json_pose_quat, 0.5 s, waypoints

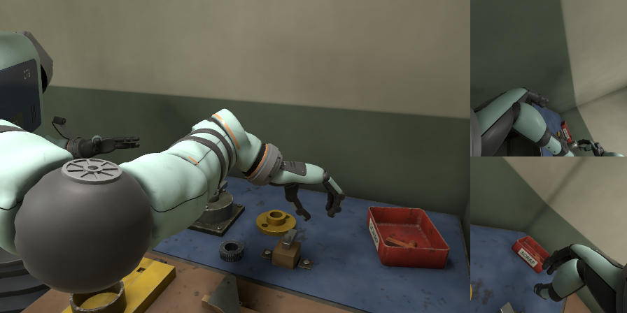R 578 -192 89, 34 3 -94, 91 -26 33, 26, tips 13 20 104, 20 58 105, 5 59 105. L 220 210 104, 55 -78 31, -84 -49 24, 81, tips 13 10 103, 18 -89 104, 3 -90 105. Camera 361 -676 394, 16 92 -37, 98 -18 -3
{"right": {"position": [0.578, -0.192, 0.089], "rotation": [0.096, 0.780, 0.600, 0.146], "gripper": 0.026, "thumb": [0.013, 0.020, 0.104], "index": [0.020, 0.058, 0.105], "middle": [0.005, 0.059, 0.105]}, "left": {"position": [0.220, 0.210, 0.104], "rotation": [0.462, 0.553, -0.201, 0.664], "gripper": 0.081, "thumb": [0.013, 0.010, 0.103], "index": [0.018, -0.089, 0.104], "middle": [0.003, -0.090, 0.105]}}

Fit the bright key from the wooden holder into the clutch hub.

{"right": {"position": [0.518, -0.188, 0.085], "rotation": [0.059, 0.874, 0.459, 0.147], "gripper": 0.025, "thumb": [0.013, 0.020, 0.105]}, "left": {"rotation": [0.461, 0.553, -0.200, 0.665], "middle": [0.003, -0.089, 0.105]}}
